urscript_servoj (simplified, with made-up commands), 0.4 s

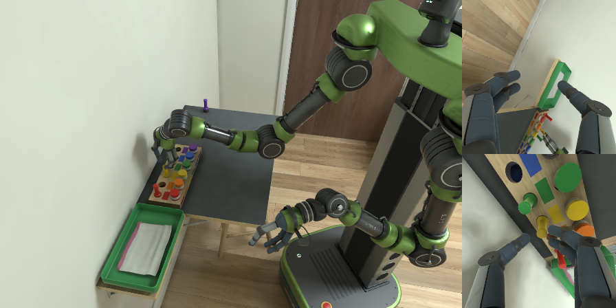R joints 12 33 84 -25 -79 -139, 702 -389 100, 15 1 -99, -58 81 -8, 28, tips 0 -23 146, 12 22 146, -12 22 147. L joints -28 -17 139 -41 -46 -146, 499 110 162, 71 0 -71, 71 0 71, 60, tips 0 39 145, 12 -38 146, -12 -38 147. Torso joints 506. Base. Camera 764 595 1045, -24 -68 -69, -95 33 0
right: servoj([0.2013, 0.5753, 1.4704, -0.4290, -1.3758, -2.4194])
right: rq_move(198)
right: set_thumb([0.000, -0.023, 0.146])
right: set_index([0.012, 0.022, 0.146])
right: set_middle([-0.012, 0.022, 0.147])
left: servoj([-0.4904, -0.2922, 2.4312, -0.7169, -0.8032, -2.5538])
left: rq_move(134)
left: set_thumb([0.000, 0.039, 0.145])
left: set_index([0.012, -0.038, 0.146])
left: set_middle([-0.012, -0.038, 0.147])
set_torso([0.506])
set_base([0.000, 0.000, 0.0000])

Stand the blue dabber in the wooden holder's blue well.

right: servoj([0.2121, 0.5788, 1.4927, -0.4990, -1.4114, -2.4178])
right: set_thumb([0.000, -0.024, 0.146])
right: set_index([0.012, 0.021, 0.146])
set_base([0.000, 0.000, -0.0001])
